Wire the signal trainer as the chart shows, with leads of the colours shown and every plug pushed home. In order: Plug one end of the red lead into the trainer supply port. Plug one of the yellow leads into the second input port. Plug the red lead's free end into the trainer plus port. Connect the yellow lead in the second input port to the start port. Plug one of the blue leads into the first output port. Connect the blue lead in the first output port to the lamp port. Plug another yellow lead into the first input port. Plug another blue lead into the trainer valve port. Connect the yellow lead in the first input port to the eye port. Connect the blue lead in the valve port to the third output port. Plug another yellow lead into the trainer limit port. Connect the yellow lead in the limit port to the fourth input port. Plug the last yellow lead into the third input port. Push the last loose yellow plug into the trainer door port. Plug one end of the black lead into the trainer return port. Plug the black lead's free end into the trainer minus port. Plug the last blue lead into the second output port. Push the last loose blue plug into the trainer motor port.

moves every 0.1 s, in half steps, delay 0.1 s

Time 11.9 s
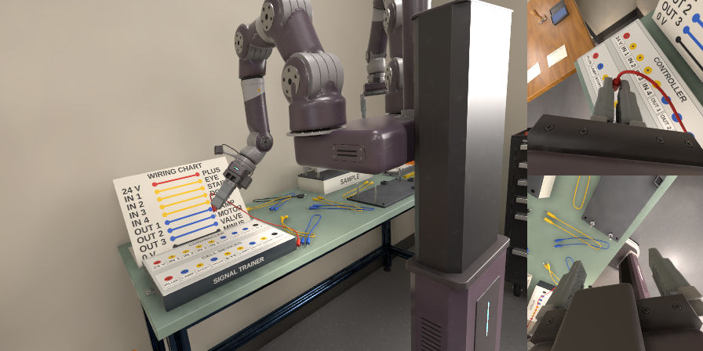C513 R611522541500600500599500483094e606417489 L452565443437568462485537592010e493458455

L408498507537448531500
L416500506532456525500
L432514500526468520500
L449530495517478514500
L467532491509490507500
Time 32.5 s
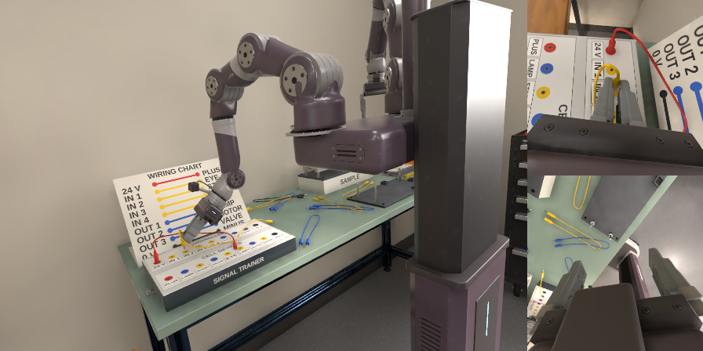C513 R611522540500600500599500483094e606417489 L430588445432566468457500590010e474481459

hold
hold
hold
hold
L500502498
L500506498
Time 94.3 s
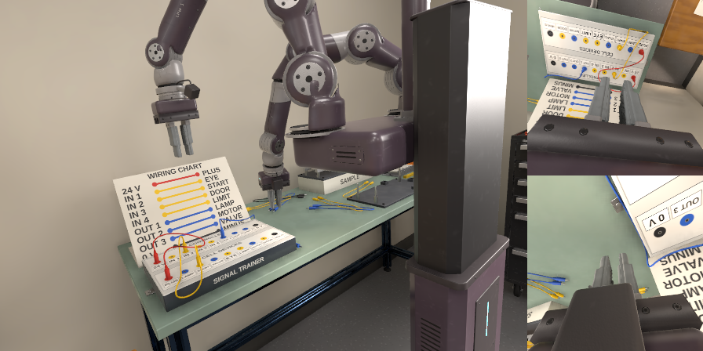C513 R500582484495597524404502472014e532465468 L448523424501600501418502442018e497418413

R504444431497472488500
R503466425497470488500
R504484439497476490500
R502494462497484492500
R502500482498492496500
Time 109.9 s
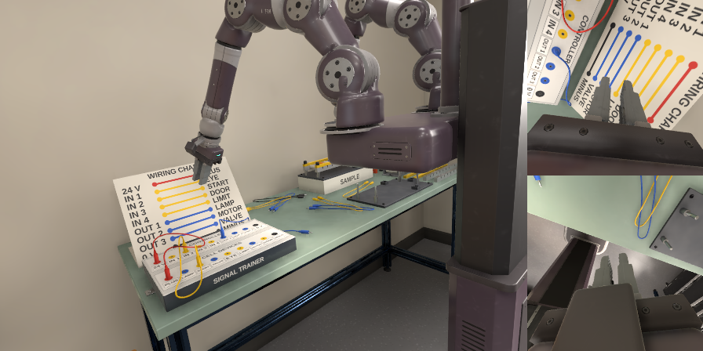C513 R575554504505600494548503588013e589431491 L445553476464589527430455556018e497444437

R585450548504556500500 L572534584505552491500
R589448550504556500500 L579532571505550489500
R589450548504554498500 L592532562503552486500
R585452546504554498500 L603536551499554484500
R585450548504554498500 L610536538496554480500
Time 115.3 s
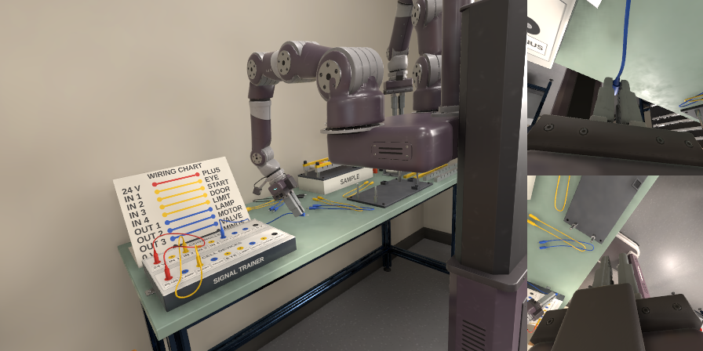C513 R629522536499600500599501484013e624417485 L519587473545588483546494588010e503470467

L450436434531506483500
L447448429535506487500
L443464425539506490500
L441478423542506494500
L436488422546506500500
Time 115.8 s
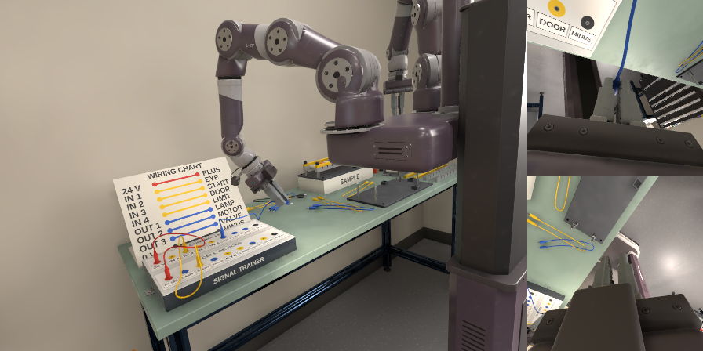C513 R629522536499600500599501484013e624417485 L505571457555583507547462579010e486456443

L432494420551506505500
L430496418553504511500
L430498416552502517500
L430498416551502525500
L428498416549502534500
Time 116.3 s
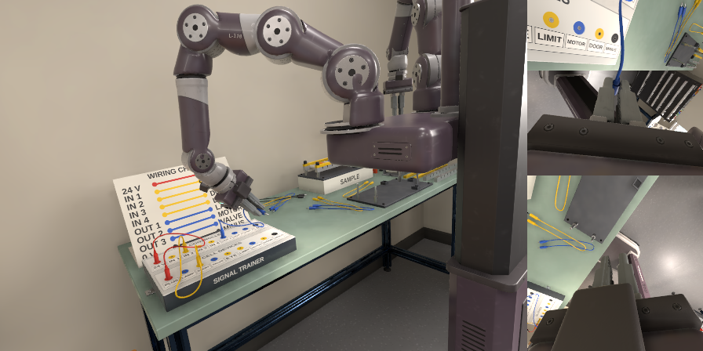C513 R629522535499600500599501484013e624417485 L487570436551575542554434552010e472459409

L430498420546500538500
L430496422542498542500
L428496420537496549500
L424494417533494555500
L424488413530494561500
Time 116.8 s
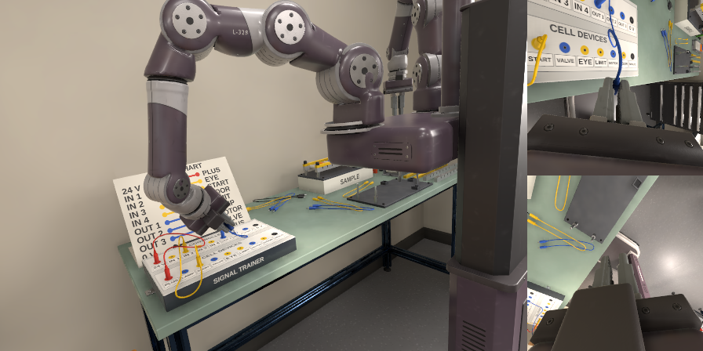C513 R629522535500600500599501484013e624417485 L467569415526565572577442525010e473466379

Re500502500 L424482413524492566500e524524415
L426482419518490567500
L431488428512488561500
L448506455506490546500
L468524483503494528500
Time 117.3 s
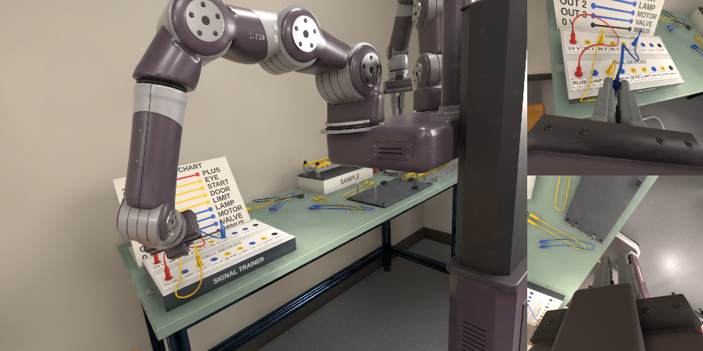C513 R629522535500600500599501484013e624417485 L447565393486552584597488523010e480473359

L484530503
L495528509498498504500
L499516508
hold
hold
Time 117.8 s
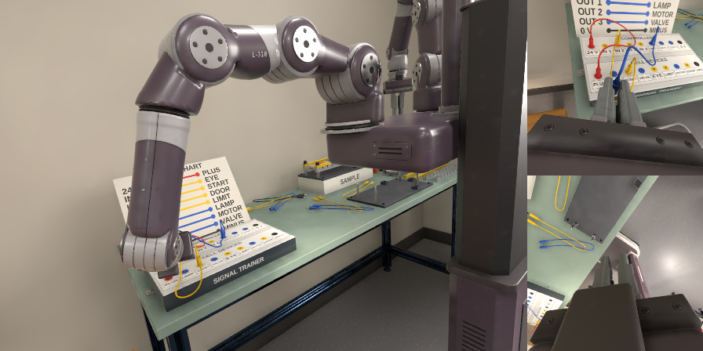C513 R629522535500600500599500484013e624417484 L442572392477549584597500526010e479481358

L504498500
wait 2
L502498502
hold
L502498502
hold
L502498502
hold
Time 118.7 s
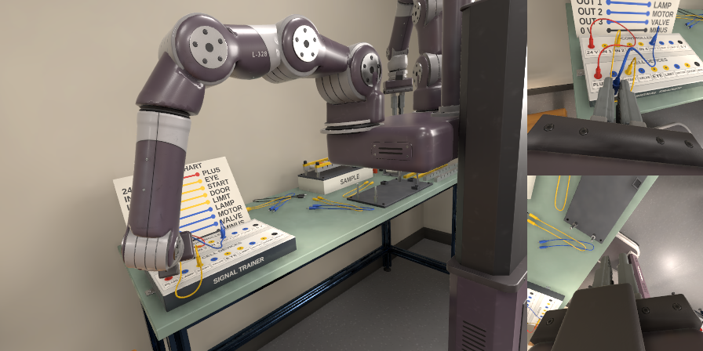C513 R629522535500600500599500484013e624417484 L442572392477549584597500526010e479481358

L501502508
L500508520502500500500
L497516536502500502500
L493524551502500502500
L491528559504500502500
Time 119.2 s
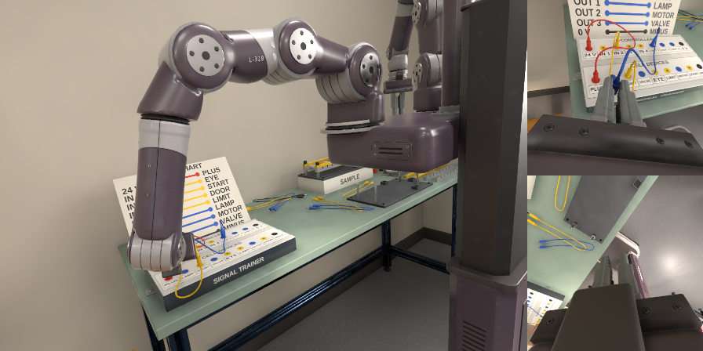C513 R629522535500600500599500484013e624417484 L442575398478548585597500526010e477482360

L493526559
L495526557504498502500
L493528555
L492530545
L492528527
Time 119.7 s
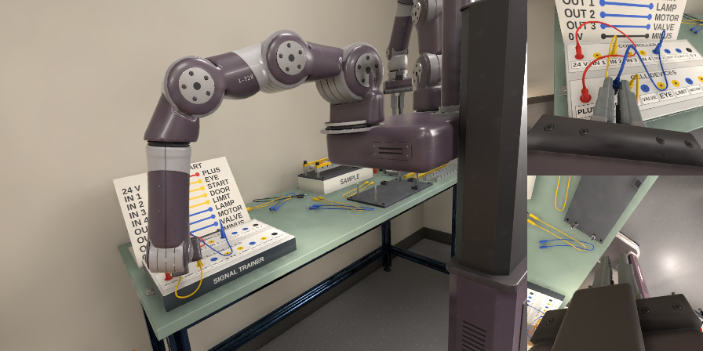C513 R629522535500600500599500484013e624417484 L439583413477545586597500526010e472490370

L495524513
L492512505
L492502503
L498498502502500500500
hold
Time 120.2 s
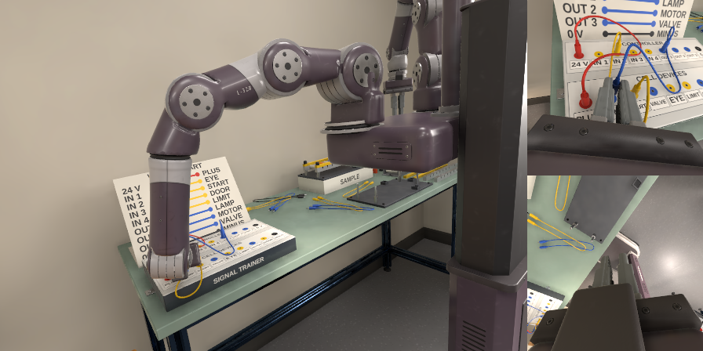C513 R629522535500600500599500484013e624417484 L437587416477544587597500526010e471496373

L502498500
hold
L500500498
L500504498
L500508498
L500510498
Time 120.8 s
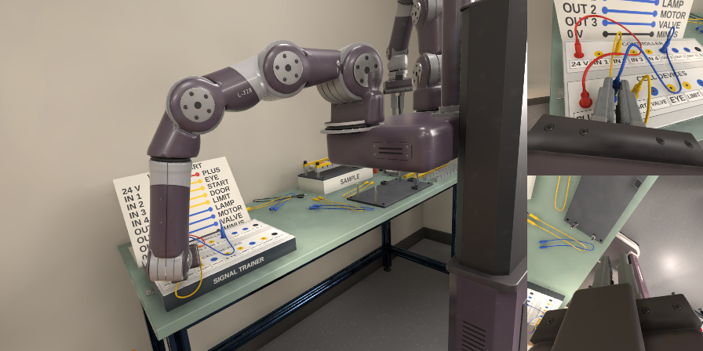C513 R629522535500600500599500484013e624417484 L437588416477544587597499526010e471498373

L502510500
L502510500
L502508500
L502512500
L502514500
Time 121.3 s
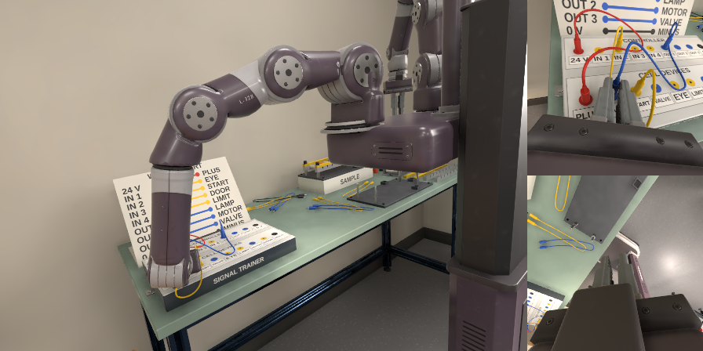C513 R629522535500600500599500484013e624417484 L437591416477543587597499526010e472501373

L502514500
L502514500
L502518500
L502520500
L502518500494500499500
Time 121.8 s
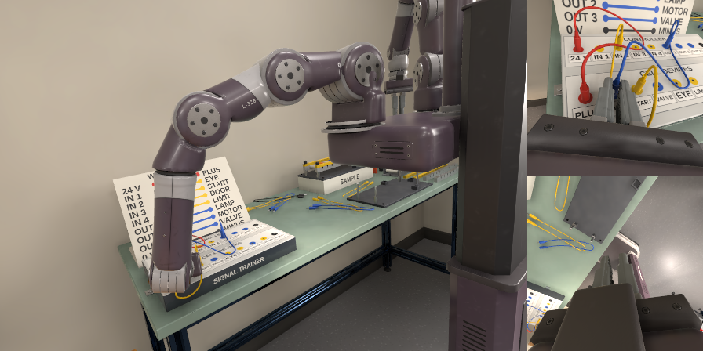C513 R630522535499600500599501484013e624417485 L437592416476542588597500526010e472504373

L502516500
L502512500
hold
L502510500
hold
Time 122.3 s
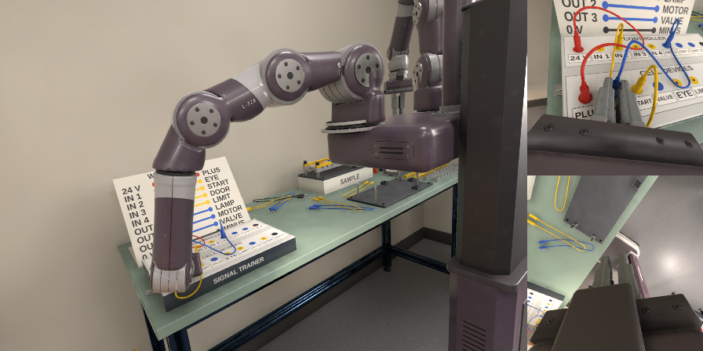C513 R629522535499600500599501484013e624417485 L437592416476542587597501526010e472503373

hold
hold
L502506500
hold
L502510500
L502512500
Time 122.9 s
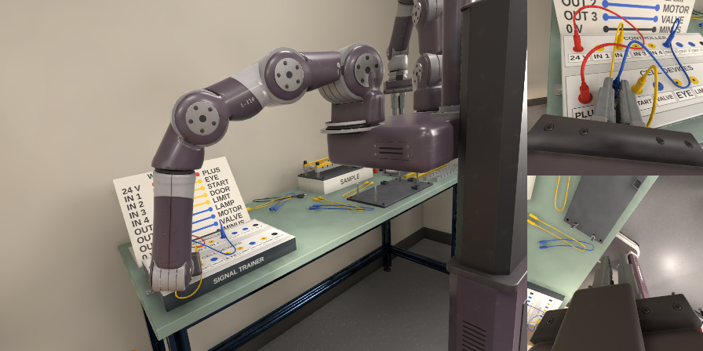C513 R629522535500600500599501484013e624417484 L437592416477543587597500526010e472503373

L504516500
L504518502
hold
L502518502
L500518502
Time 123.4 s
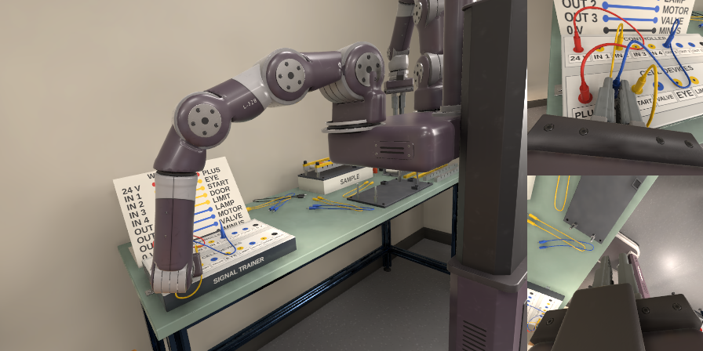C513 R630522535499600500599501484013e624417485 L437592416476542588597501526010e472504373

L500518500
L502518498
hold
L504518500
hold
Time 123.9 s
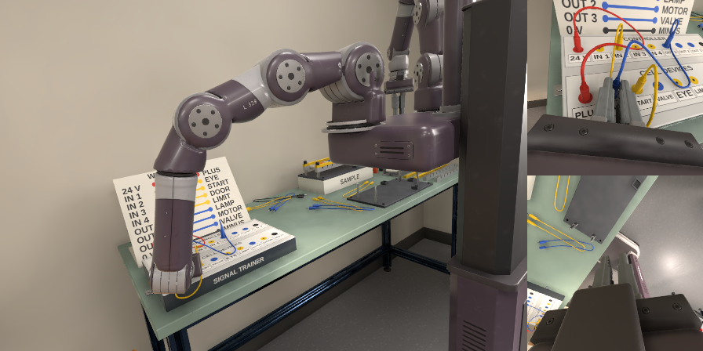C513 R630522536499600500599501484013e624417485 L437592416476542588597501526010e472504373

L502518502
L502516502
L502510500
L502506500
L502504500
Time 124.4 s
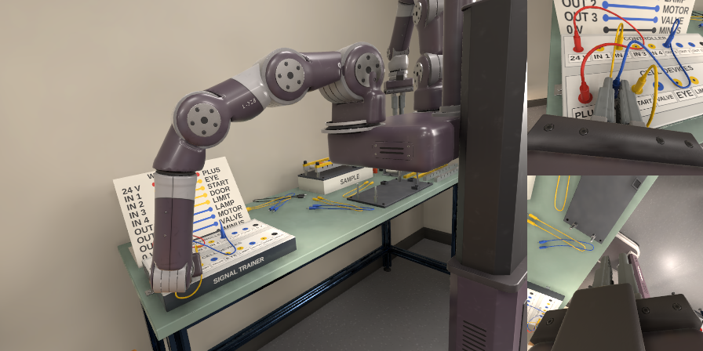C513 R629522535499600500599501484013e624417485 L437592416476543587597501526010e472503373

hold
hold
L502496500
L502484500
L502466496
L505454489
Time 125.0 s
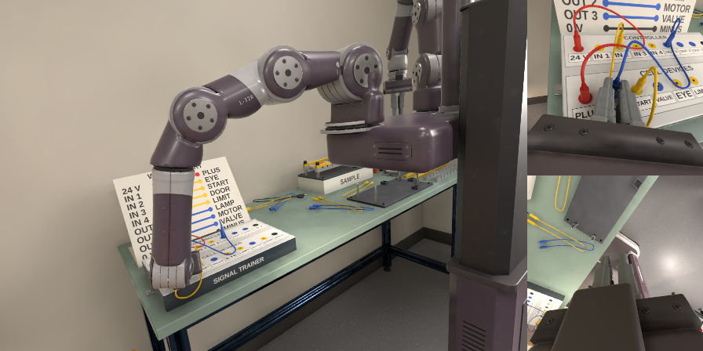C513 R629522535500600500599500484013e624417484 L437591416477545586597500526010e472500373

L510452475
L512454459500500500500
L517458442
L518460432500500498500
L518462430498502498500
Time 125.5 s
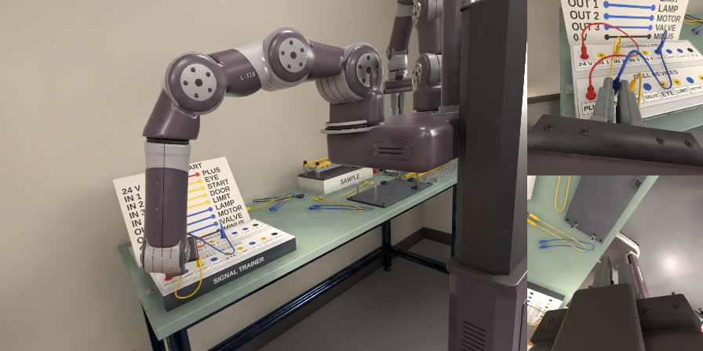C513 R629522535500600500599500484013e624417484 L440579406476545586596500527010e475487364

L518464436
L515472450
L509482469
L504490484
L502496496
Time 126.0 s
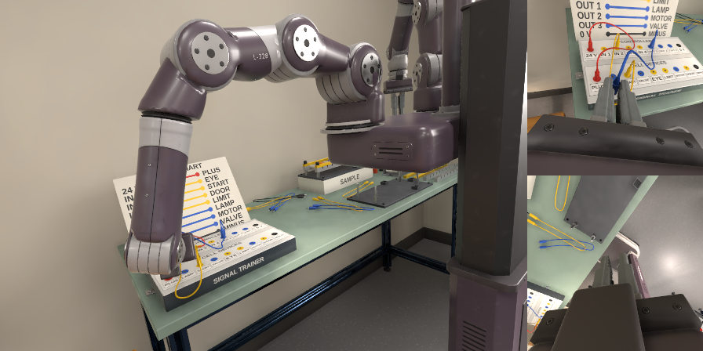C513 R629522535500600500599500484013e624417484 L443572393477546586597500526010e479482358

hold
hold
hold
L502500504
L498506518
L493512537
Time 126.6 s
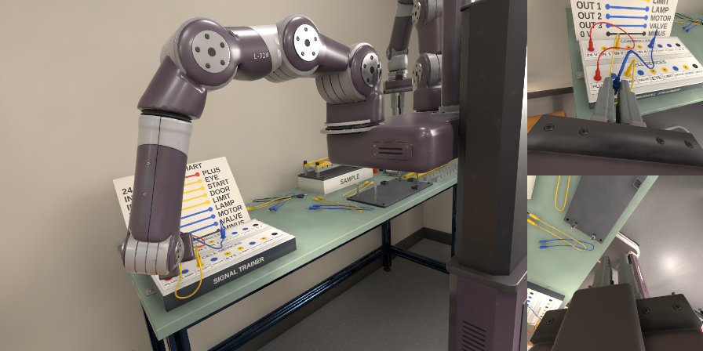C513 R629522535500600500599500484013e624417484 L443572392477546586597500526010e479482358

L491518553
L492522561
L490524563
L490524563498498500500
L491526559
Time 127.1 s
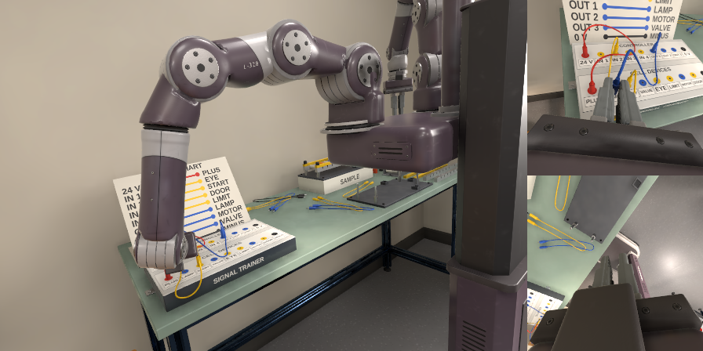C513 R629522535500600500599500484013e624417484 L439578408478546586597500525010e473487369

L493528553
L495528531
L499528510
L502526500
L502522500
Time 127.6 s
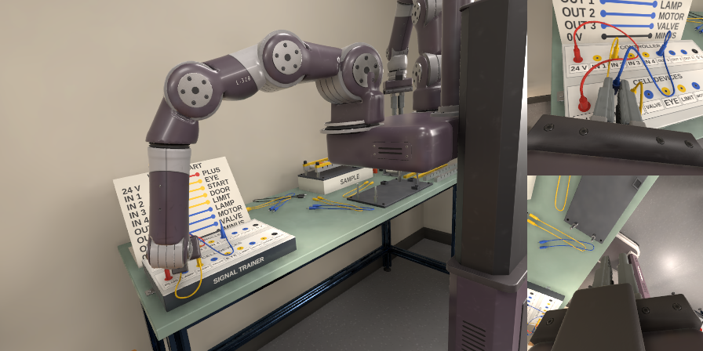C513 R629522535500600500599500484013e624417484 L438585417477547585597500526010e471492374

L502514500
L500506498
L495500494
L489498491
L487498489
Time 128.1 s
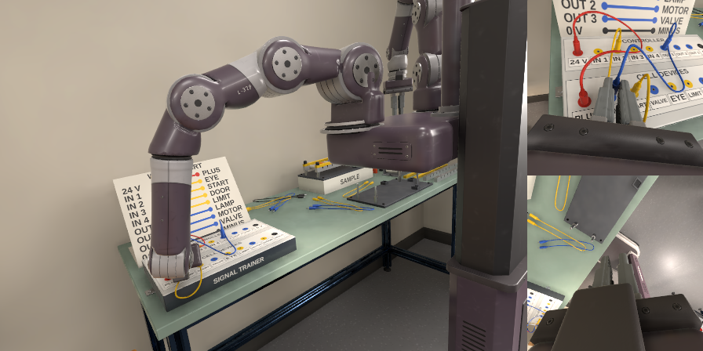C513 R629522535500600500599500484013e624417484 L437589416477547585597500526010e471496374

L489498491
L498498498
L509498505
L515496509
L513496509
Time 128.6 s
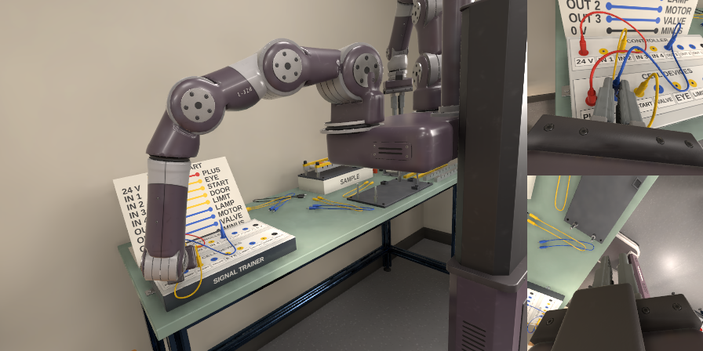C513 R629522535500600500599500484013e624417484 L435589415477547585597500526010e471497373

L509496505
hold
hold
hold
L502500500
L502502500
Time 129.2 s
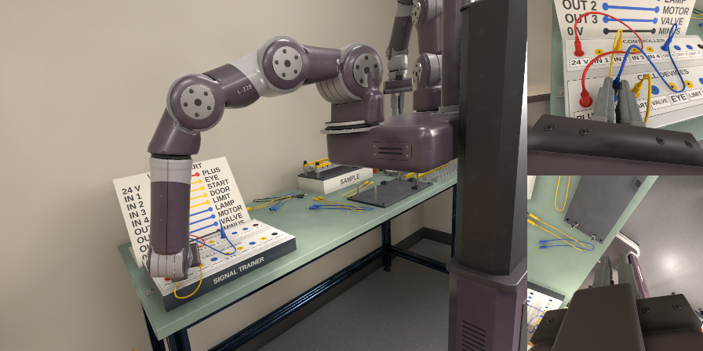C513 R629522535500600500599500484013e624417484 L437588416477547585597500526010e471496374

L500506500
L500508500
L502508500
L502510500
L502510500
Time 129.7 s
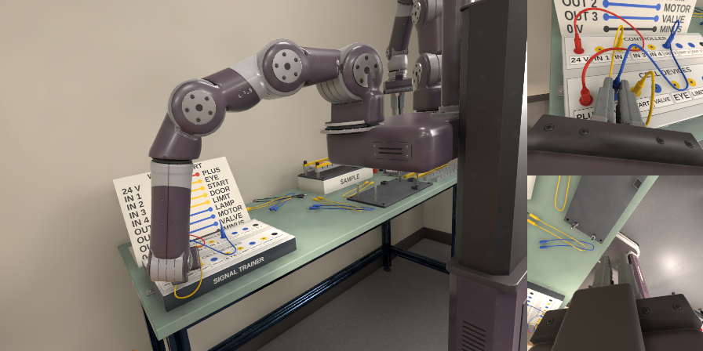C513 R629522535500600500599500484013e624417484 L437590416477546586597500526010e472499374

L502512500
L502514500
L504514500
L504516500
L504520500
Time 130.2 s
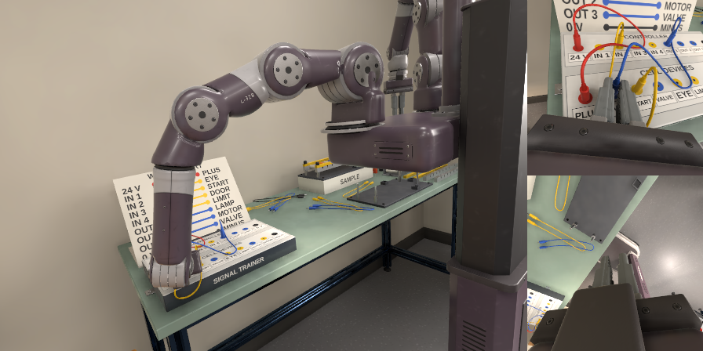C513 R629522535500600500599501484013e624417485 L437592416476545586597501526010e472502374

hold
L504510500
L502508500
L502504500
hold
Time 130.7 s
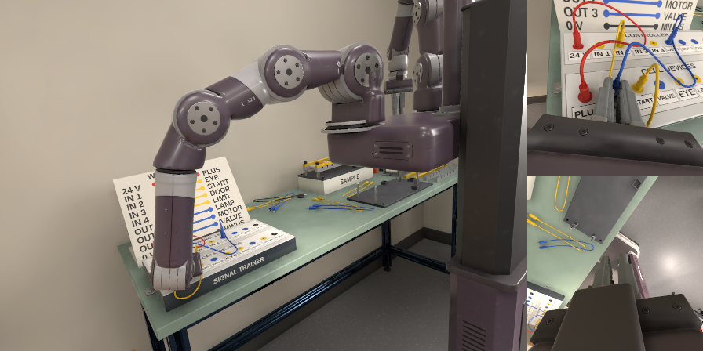C513 R629522535500600500599501484013e624417485 L437593416476545586597501526010e472502374

hold
hold
L500498500500500500500
hold
hold
hold
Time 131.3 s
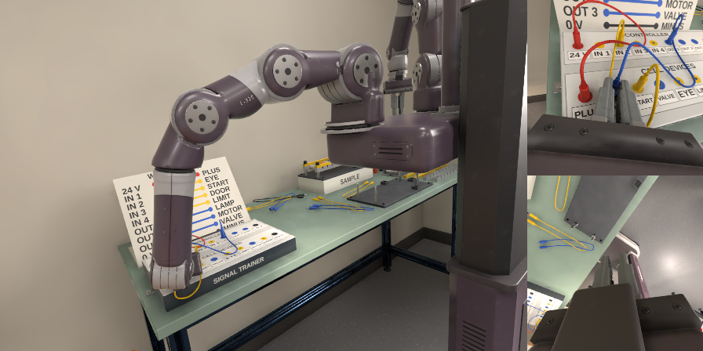C513 R629522535500600500599500484013e624417484 L437593416477546586597500526010e472502374

L502498500
hold
hold
hold
L502498500500500500510
L502498500500500500508
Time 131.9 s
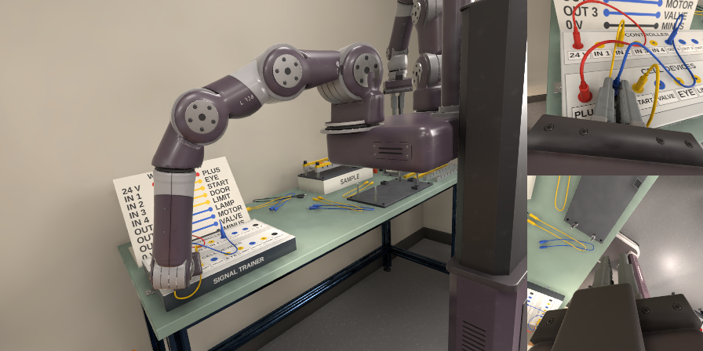C513 R629522535500600500599500484013e624417484 L437593416477546586597500526013e472502374

hold
L503494492
L506486483498500498500
L511466469
L512446461
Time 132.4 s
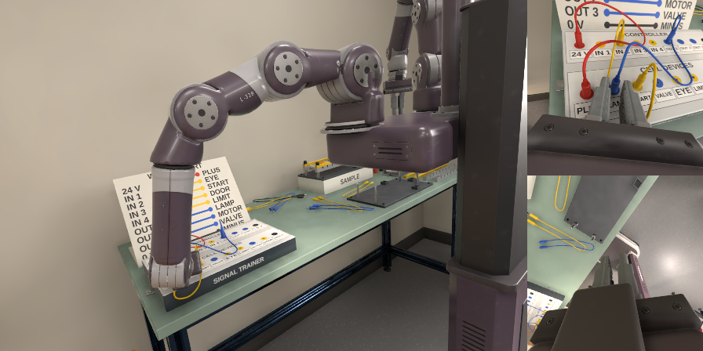C513 R629522535500600500599500484013e624417484 L438590412477547585596500526018e473498371

L509426465502500500500
L504416480502498496500
L491422511503494492500
L476432542507490487500
L464438568510486483500
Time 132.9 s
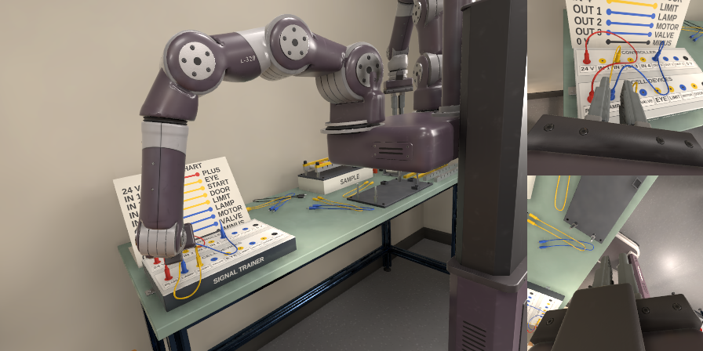C513 R629522535500600501599500484013e624417484 L437572410475546585595496530018e474482369

L461440582510482481500
L464444590510480481500
L468446591512480481500
L473448593514480479500
L477450595514480477500
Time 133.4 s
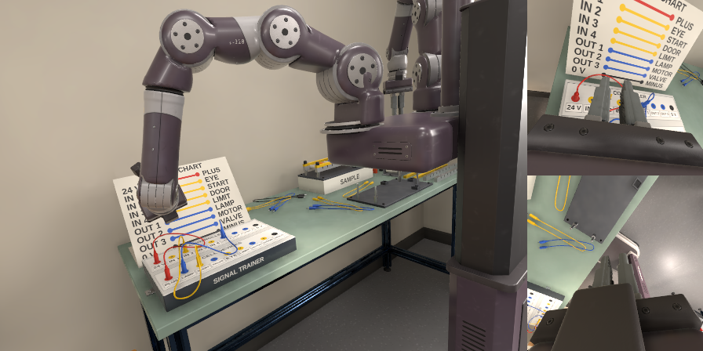C513 R629522535500600500599500484013e624417484 L427558433469544584586475545018e471469386

L483456600514480477500
L490464605516478474500
L498472609517478472500
L504478610517478472500
L512486605517478470500
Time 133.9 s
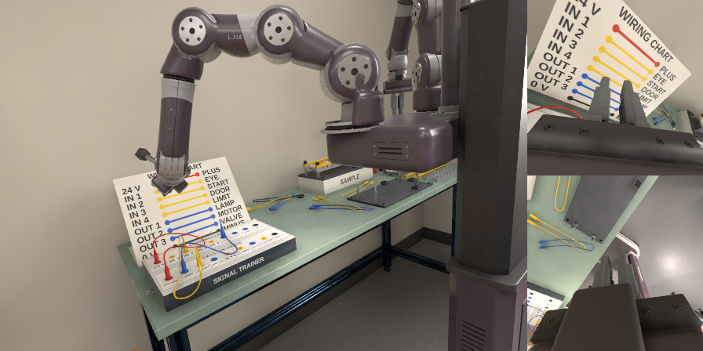C513 R629522536500600500599500484013e624417484 L424548464462541583564447555018e472461411

L519492601517478470500
L529496600517476470500
L538496601519476468500
L545498598521478466500
L551498596521478466500
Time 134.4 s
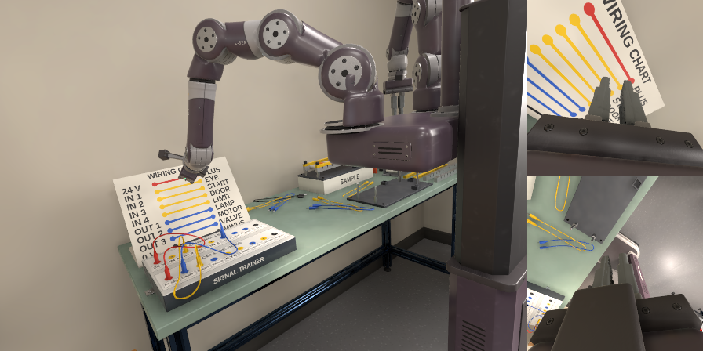C513 R629522536500600500599500484013e624417484 L430547489457539582536425555018e477460428

L559498589519476466500
L566498584519476464500
L574498577519478464500
L579498573519478464500
L584498564519478462500
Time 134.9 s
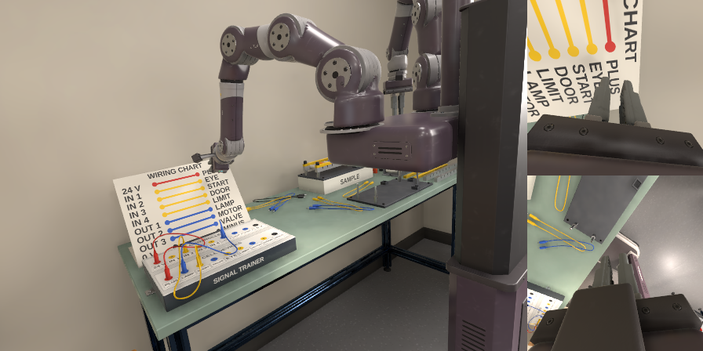C513 R629522536500600500599500484013e624417484 L449547514453540578493410542018e493459452

L588500558519478462500
L593500552519478462500
L596500543517478462500
Re500502502 L598500535517480464500e568486542
L595498527517480464500
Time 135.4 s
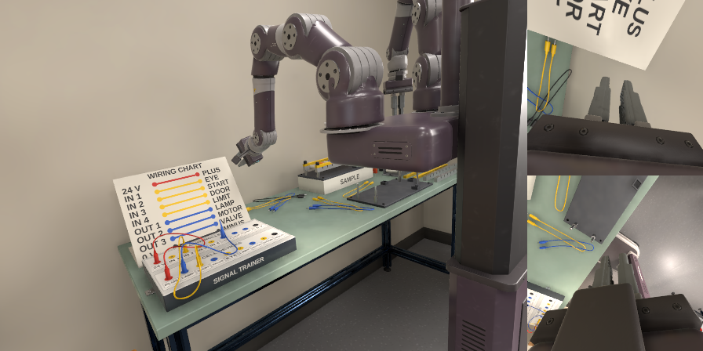C513 R629522536500600500599500484013e624417484 L472547527451544575457413524018e509457462

L600500521515478462500
L606502514515478462500
L607502506515478462500
L600502501513478465500
L578502499510484473500
